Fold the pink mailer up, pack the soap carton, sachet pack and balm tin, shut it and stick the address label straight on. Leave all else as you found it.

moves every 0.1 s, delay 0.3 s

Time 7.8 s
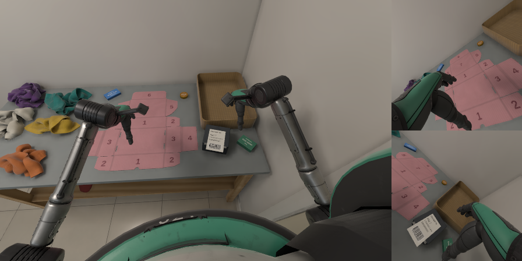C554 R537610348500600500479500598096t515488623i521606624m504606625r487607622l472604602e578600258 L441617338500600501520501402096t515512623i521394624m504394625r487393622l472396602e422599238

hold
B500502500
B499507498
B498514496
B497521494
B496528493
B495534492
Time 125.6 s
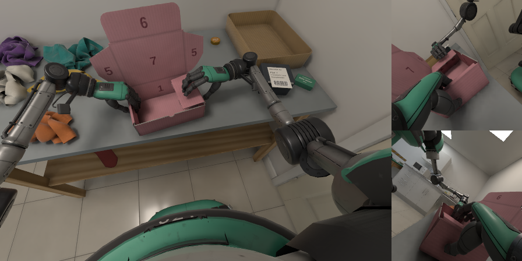C560 R502608347434571473434429474076t515500624i521591625m504592625r487591622l473591609e565583290 L446617337526597504405526480003t514461623i519443624m505444623r488445621l473441608e405580251

Ri500498500m500497500r500497500l499497501
Rt500502500i500492500m500491500r500491500l499492501
Ri500488500m500488500r500488500l499489500
R499501500500500499500i500488500m500488500r500488500
R499502500501500497500i500488500m500488500r500488500l500497498
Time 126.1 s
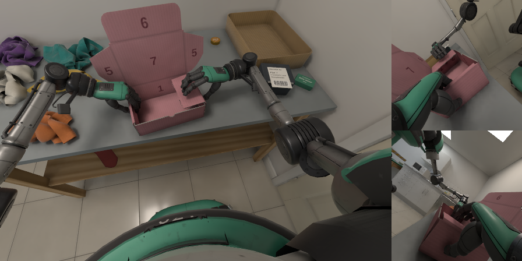C560 R502608347434571473435429474077t515499624i521591625m504591625r487591622l473588610e565583290 L446617337526597504405526480003t514462623i519443624m505444623r489445621l473441608e405580251

R500503500502500496500t499506501i500501500m500501500r500497500l500501499
R500503499502500496500t499510501i500502500m500504500
R500504499502500494500t499510501i500503500m500505500
R499504499503500492500t500510500i500497500m500499500r500499500l500498500
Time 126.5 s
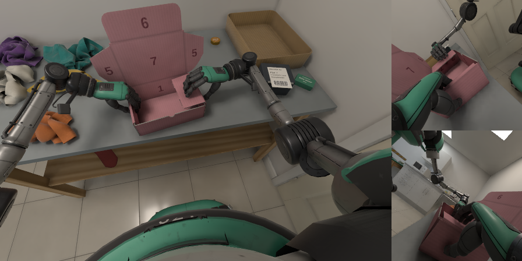C560 R502609347437573474432432473061t516500624i521576626m504576625r487576622l472578609e565583290 L446617337526597504405526480003t514462623i519443624m505444623r489445621l473441608e405580251

R498503500504500491500r500497500
R499503500504500491500t500506500i500495500m500497500l500497500
R499503500504499491500t500507500i500494499m500496500r500496500l500497500
R499503500504500490500t499507500m500496500r500496500l500496500
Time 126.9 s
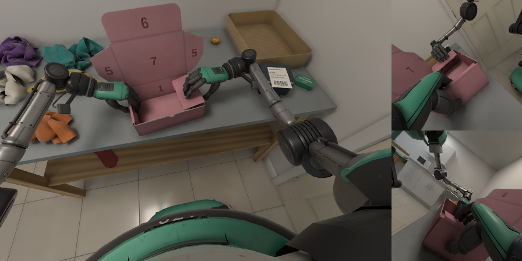C560 R503611347444580478426440470057t516507625i521579626m504580625r487577622l472578609e567583289 L446617337526597504405526480003t514462623i519443624m505444623r489445621l473441608e405580251

R499503500504500490500t499507500i500495500m500496500r500496500l500496500
R500503499504500490500i500496500m500496500r500496500l500496500
R500502500504500491500t500506500i500495500m500496500r500496500l500496500
R501503500503500492500t500507499i500495499m500496499r500496500l500496500
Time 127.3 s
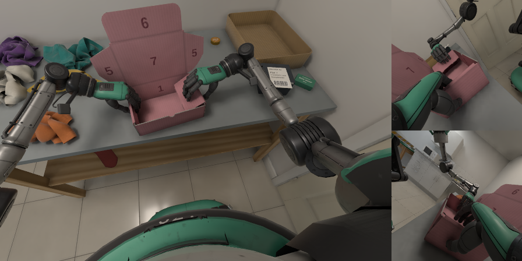C560 R503612347457589483418454467048t516512625i521574625m504575625r487572622l472574609e568582289 L446617337526597504405526480003t514462623i519443624m505444623r489445621l473441608e405580251

R501502500502500494500t500507499i500495499m500496499r500496500l500496500
R500501500502500496500t500507499i500495500m500496500r500495500l500496500
Rt500507499i500495499m500497500r501498499 Li501524487m500510495
Rt500508499i500494499m500497500r501498499l500497500
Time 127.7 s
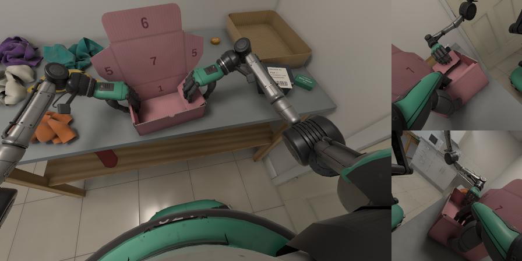C560 R503614347469594487413466465037t515517624i521569625m504570625r487568622l472569609e570582290 L447617337526597504405526480003t514462623i519443624m505444623r489445621l473441608e405580251

Rt500508499i500496500m500497500
Rt499505499i500498500m500498500r500501500l500498500
Rt499503500i500499500
Rt499501500i500500499
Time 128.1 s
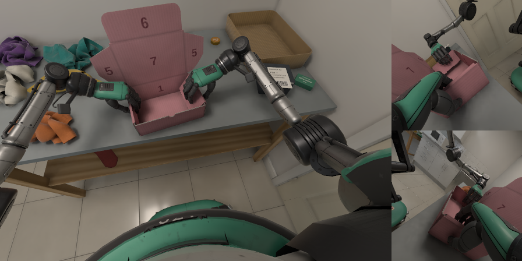C560 R504614347471595489412469464031t516520624i521566625m504567625r488565621l472565609e570582290 L446617337526597504405526480003t515462623i520443624m506444623r489446621l473441608e405580251

R500500500500500499500t500507499i500496499m500499500
R501501500501500496500t501516497i500492498m500497499r500499500
R502502501503500493500t501517496
R502502501503500494500t501517496i500490498m500494499l500498500
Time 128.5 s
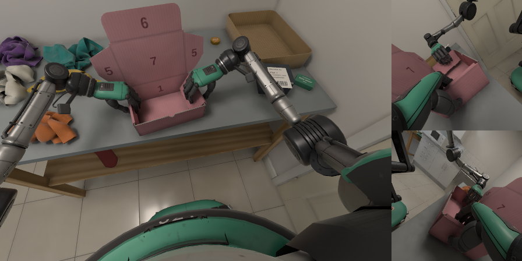C560 R504614347471595488412469464031t515519624i521566625m504566625r488566621l472564609e570582290 L446617337526597504405526480003t515462623i521443624m506444623r489446621l473441608e405580251

R502501501502500496500t500515497i499490498m500495499r500499500l500497500
R502501501501500497500t500513497i499490497m500495499r500499500l500497500e504496502 Lt501471486i499525486r500502499
R502501501t500514496i499491497m500495499r500498500l501496500
R502501501t501514496i500491497m500495499l501496500
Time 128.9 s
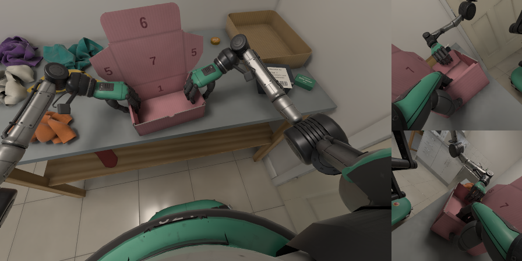C560 R505615348479597492410478464016t516529622i521560624m504561624r488565621l472563609e571581290 L446617337526597504405526480003t515462623i521443624m506444623r489446621l473441608e405580251

R502501501t501513496i500492497r500498500
R502501501t501514496i500490497m500496499r500498500l500497500
R502500501500500501500t501516495i499487496m500494499l500498499
Rt501517494m501493498r500498499
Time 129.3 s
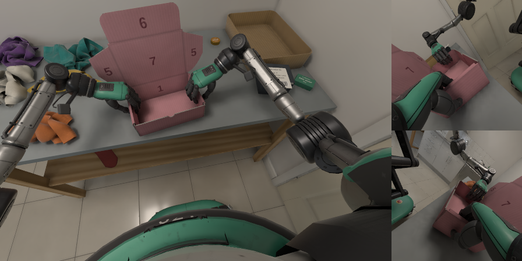C560 R506616348481598492409480463005t516535622i521555623m504556623r488563621l473558609e572580291 L446617337526597504405526480003t515462623i521443624m506444623r489446620l473441608e405580251

Rt502519493i499485494m501491497r500498499l501497499
Rt502521491i499483493m501491496l501498500
Rt502522491m500490496
Rt502524490i500482492r500499500l501498499
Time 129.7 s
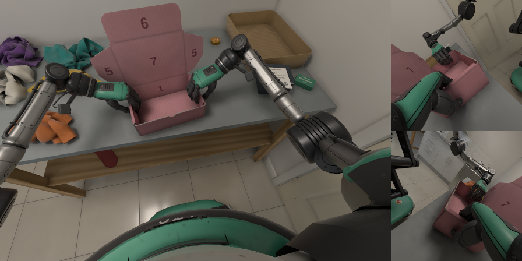C560 R506616349481598492409479463004t515536622i520555624m504555624r488561621l472558609e572580291 L447617337526597504405526480003t515462623i521443624m506444623r489446620l473441608e405580251

Rt504525489m500490495l501497499
R501500499500501500500t504527489i503482492m501489495r500499500
R501500494500504500500t505527488i503481492r500499500l501498499 L499500500
R501501489500507501500t505528487i502481491m502489494r500499500 L498500501501500500500
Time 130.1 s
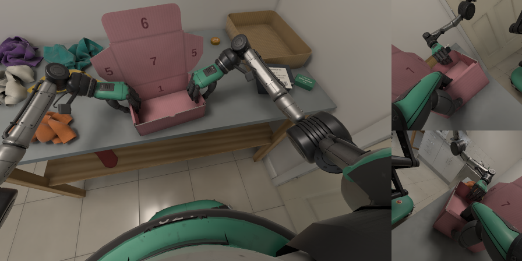C560 R506616349481598492409479463003t514536623i517554624m503554625r488560620l472557609e572580291 L447617337526597504405526480003t515462623i521443624m506444623r489446620l473441608e405580251

R501502486500508501500t504526489i501482492 L498499502
R501502485500509501500t503523491i501484493m501490495l500498500
R501502485499509501500t501521492i498486494l499499500 L499499502
R501504486499507502500t501519493i495490496m500491495 L498499502501499499500
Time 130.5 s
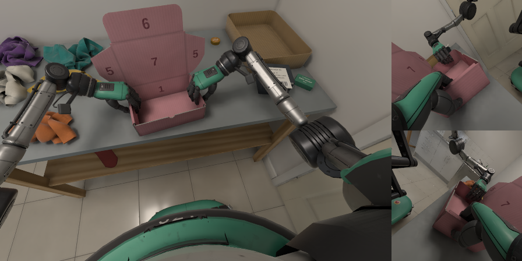C560 R507616346480598494407479469003t515536623i521553625m504554625r488558620l472558609e576583286 L446617337525597504405526480003t515462623i521443624m506444623r488445621l473441608e405580251

R502507491498503505500t501518494i495491496l500497499 L498501501502499496500i499524487m499510494r500506498l500500501
R502510496497501508500t501516494i496489495m500492495 L498503500502499494500
R502512498497500509500t502516495i498488495m500491495l502496499 L498505500502500493500
R502515498497500508500t503518494i499487494m500490495 L498507500501500493500i499523488m500512493r501508497l501503499
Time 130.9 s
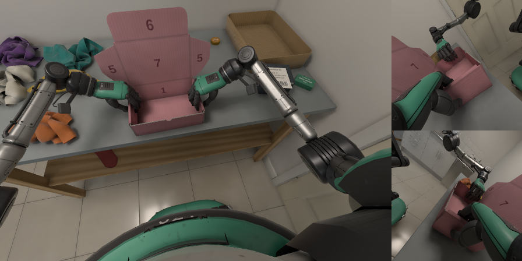C560 R507616341476597496405476479004t515535623i523554625m504554625r488558620l472558609e580587279 L446617338526596505406527480003t514462623i521444624m506443623r488443621l473439609e405580251

R502518499497501507500t504524490i499485494m501492497l501496499 L498510501501499493500
R502520499497501506500t504527488i499484492m501491496r500499500l501496499 L498513501501499493500
R501523498t505529486i499482491 L498515500
R501525499t506531484i499480490m501489494r500498500l502494499 L498518501t507465481i499517492m501507497r500506498l500503500
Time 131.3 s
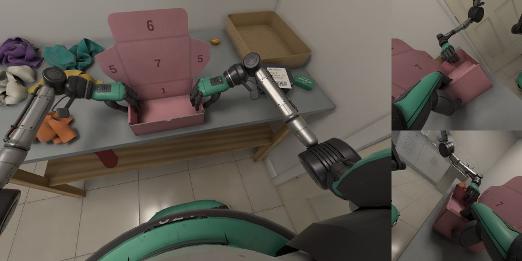C560 R507617341464593493409464480004t514536623i521554625m503555625r488558620l472561610e579588278 L446618339535593508409536482004t514462623i521444624m504443623r488443622l472438609e407581252

R500527498t506532484i498479490m501488494r500497499l502494499 L498520501
R500527499i500478490 L498521500
R500527498l502494499 L499521500
hold
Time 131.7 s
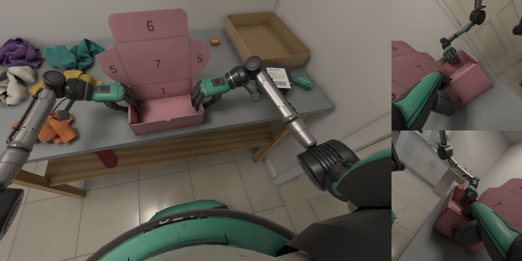C560 R507617342461592494410461479002t514538621i520556625m504556625r488559621l471564610e579588279 L445618340537592509409539482004t514461622i522443624m504443624r488442622l472436609e407582253

hold
L499521500498499496500
Rt505527488i498480492m500488495l501495499 L499522500t505471486i498516494m501507497
Rt503520493i498484494m500491496r500498500 L499524500t503479491i498512496m501504498r501505498l500504499
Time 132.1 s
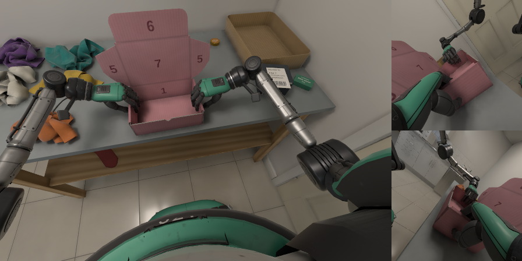C560 R507617342462592494410461479002t514539621i521556625m505556625r488559621l471564610e579588279 L445618340537592510409538483003t515460622i522442624m504442624r487442622l472435610e407582253

R499526498t502512497i498488496m500493497r500499500l501496499 L499526500t502486495i498508498m500502499l500503499
Rt502508499i498490497m500494498 L499526500t502491498i499506499m500501500r500504499
Rt502504500i500492498m500495498l502497499 Lt501494499i500505499m500501500r500503499l500502500
Rt502503500i500493498r500499500 Lt501497500i500505499m500501500l500501500
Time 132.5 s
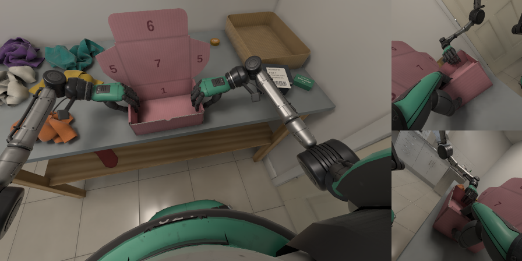C560 R507617342462592494410461480003t514538621i521556625m504556626r487559621l471565610e579589279 L445619340537592510409538483004t515460622i521441624m505441624r488442622l472435609e407582254

Rt503503500i500494498m500497499l501499500 Lt501496499i500505499
Lt501497500i500504499m500499500l500501500
Rt502503500i500495499 Lt501498500
Rt502503500l501499500 Ll501501500
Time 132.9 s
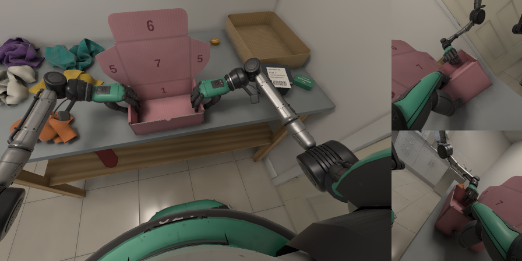C560 R507619342461592494410461480006t513534623i520557626m504555625r487559621l472564609e578589278 L445619340538592510410540483008t515463623i521438625m504441624r487442622l472434609e407582253

L498521499i499505500l501501500
Rt502503500 Lt500497500
Rm500499499l500499500 Ll500501500
Li500507499l500501500
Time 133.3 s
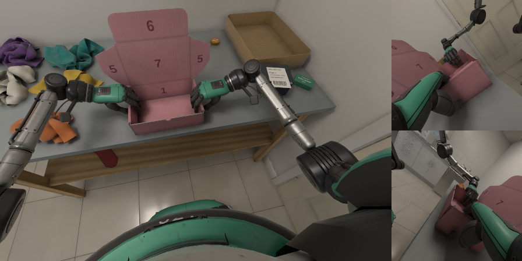C560 R506620341461592494410461481009t514532624i521558626m504555625r487558621l472565609e578589278 L446620340539591511410540483011t515465623i522437625m504440624r487442622l472432609e407582253

Lt501497499
R502515501t501502499i500496499m500499500l500499500 L497518500t500498499i500504499r500501500l500501500
R502511503497499501500t500501500i500499500l501500500 L496511500497499499500t500499500i500501500r500501500
R501507504t500499500i500501500m500501500r500501500l500501500 L496505501t500501500i500499500m500499500r500499500l500499500
R500502504499499499500t500498500i500501500m500502500r500502500l500501500 L497499502498499501500i500499500m500498500r500498500
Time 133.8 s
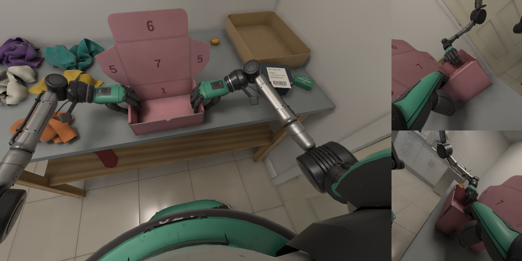C560 R506620341461592494410461481010t514532624i521558626m504555625r487558621l472565609e578589278 L446620340539591510410540482013t515466624i521435626m504440624r487443622l472431609e408582253

R500497503500500497500t500498500i500501499m500503500r500503500l500502500 L498495501498499503500t500502500i499499500m500497500r500498500l500498500
R499495501500500495500t500497500i500502500m500503500r500503500l500502500 L500493501498499504500t500503500i499498500m500497500r500498499l500498500
R498493499500500495500t500494500i500509499m500509499r500507500l500505500 L501492500498500505500t500508500i500494499m500493500r501495499l500493500
R499492499501500494500t501489500i500512499m500515499r500511500l500511500 L502492499498500506500t500513500i500490499m500488500r500484499l501491500
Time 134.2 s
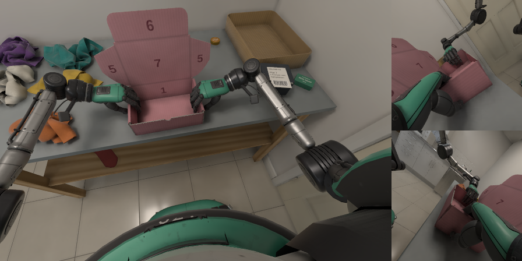C560 R507619341463593493410462480014t514530624i521561626m504557625r487560621l472567609e579588277 L446619338536593509409537481016t515467624i521433626m504439624r487440623l472430609e407582250

R499487498501500493500t501485500i500515499m500518500r500511500l500514500 L502487499498500506500t501517500i500487499m500483501r500480500l501486500
R499471498501500493500t501489500i500511500m500514501r500512500l500510500 L502471499499500506500t501518501i500485500m500482501r500484500l501487500
R500455497501500495500t500495500l500504500 L501457498499500506500t500519501i500484500m500482501r500482500l500486498
R505450495501502497500r500505500 L499452495499499504500t500514500m500487500r500486500
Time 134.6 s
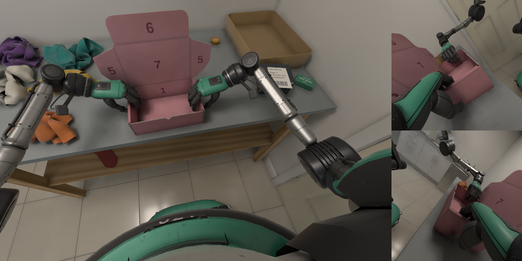C560 R507616341472596494407471479032t514522624i521570625m504568625r487569621l472575610e580587279 L446616338529596506407529479034t514477624i521425626m504429624r488430622l472421609e405580251

R513458492501505499500t500501500r500502500l500499500 L498452491499497502500l499494498
R524477488501512503500 L500455484500491499500l499498499
R532494484501518507500 L502457477502486496500e479497472
R535503482501520508500 L504459472503482495500
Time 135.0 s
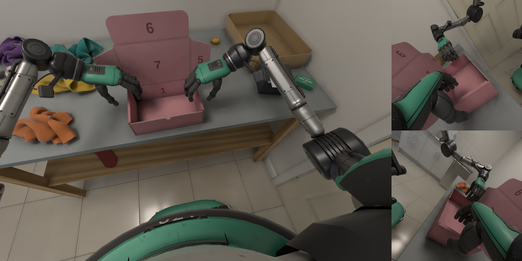C560 R508598339478598497404478481050t515514624i521579625m504579626r487578621l472582610e584582282 L445597336521598505405522478074t515497625i521408626m504409626r487408622l473407608e400575252

R535505482501520508500 L505459470503480495500l500501500
R534507483501520509500 L505460471503480494500
R533507484501520508500 L505461471502480494500l501502501
R533507484501520508500 L505461471502480494500
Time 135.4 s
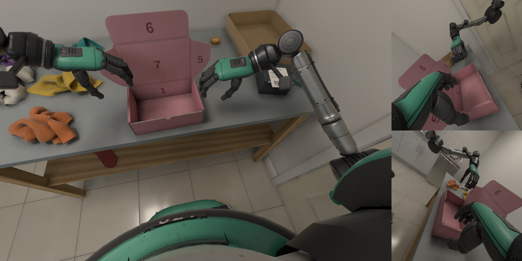C560 R521594333469595505405469506049t515515624i521579625m504579626r487579621l472581610e598586261 L446578327524596514413527458077t515499624i521407626m504407625r487407622l472405607e391573238

R533507483501520508500 L505465475502483495500
R533507482501520508500 L504481486501491497500l500499500
R529506485501518506500 L502495496
R517505493500510503500
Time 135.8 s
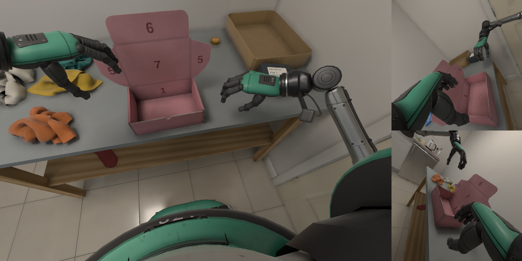C560 R535596326460590518416456533049t515515624i521579625m504579626r487579621l472581610e600588233 L449561315526593526432536436077t515499624i521407626m504407625r487407622l473407608e385569225

R505503499 L499501501500500500500
hold
hold
hold
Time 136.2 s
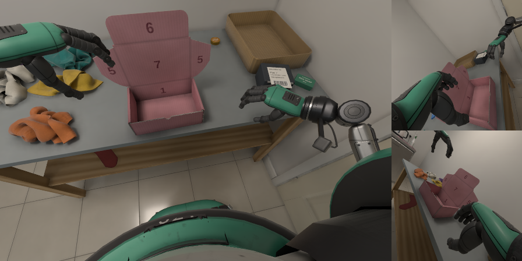C560 R545598322458586528428450548049t515515624i521579625m504579626r487579621l472581610e595588219 L450558312526593527436538433077t515499624i521407626m504407625r487407622l473406608e385568224

hold
L499500500
L499500499
hold
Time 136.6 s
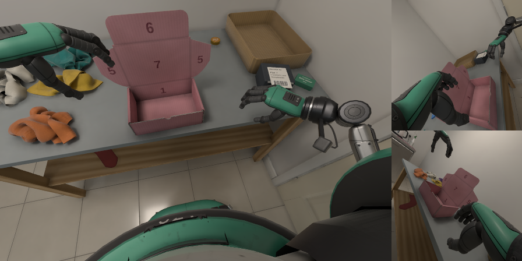C560 R545598322458587527428450548049t515515624i521579625m504579626r487579621l472581610e596588220 L449558312526593527436538433077t515499624i521407626m504407625r487407622l473406608e385568224

hold
hold
B501499498
B504497491
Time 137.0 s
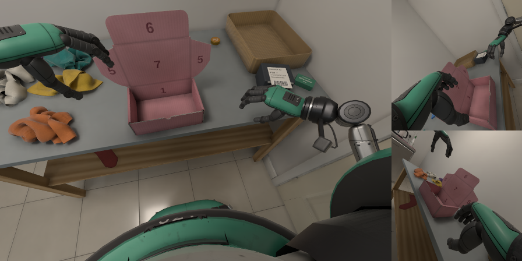C560 R545598322458587527428450548049t515515624i521579625m504579626r487579621l472581610e596588220 L449558312526593527436538433077t515499624i521407626m504407625r487407622l473406608e385568223

B509493479
B514488465
B520483453
B524479443
B527476435
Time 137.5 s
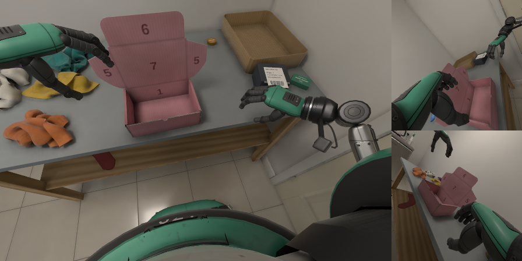C560 R545598322458587528428450548049t515515624i521579625m504579626r487579621l472581610e597588220 L449558312526592528436538433077t515499624i521407626m504407625r487407622l473406608e386568227

B528474429
B530473426
B530473425
B529474427
